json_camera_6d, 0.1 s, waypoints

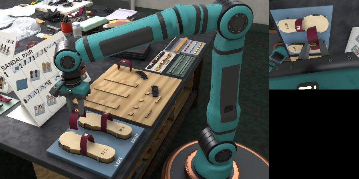R -214 77 1037, 1 83 56, -96 -15 24, 29. Camera 805, -1 -83 -55
{"arm": {"position": [-0.214, 0.077, 1.037], "rotation": [-0.285, 0.539, -0.793, -0.958, -0.151, 0.243], "gripper": 0.029}}

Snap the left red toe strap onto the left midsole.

{"arm": {"position": [-0.241, 0.119, 1.038], "rotation": [-0.443, 0.501, -0.744, -0.897, -0.235, 0.375], "gripper": 0.000}}
